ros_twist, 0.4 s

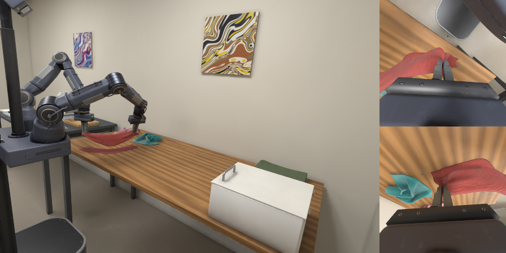R 585 -195 154, 9 37 -93, -97 24 0, 4. L 310 -30 155, 0 0 -100, -50 87 0, 4. Base. Camera -351 -1351 550, 79 57 -23, 60 -80 8

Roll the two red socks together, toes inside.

right_twist: {linear: {x: -0.011, y: -0.005, z: -0.065}, angular: {x: 0.00, y: 0.00, z: 0.00}}
right_gripper: {position: 0.005}
left_twist: {linear: {x: 0.001, y: -0.014, z: -0.064}, angular: {x: 0.00, y: 0.01, z: 0.00}}
left_gripper: {position: 0.005}
cmd_vel: {linear: {x: 0.000, y: 0.000}, angular: {z: 0.000}}
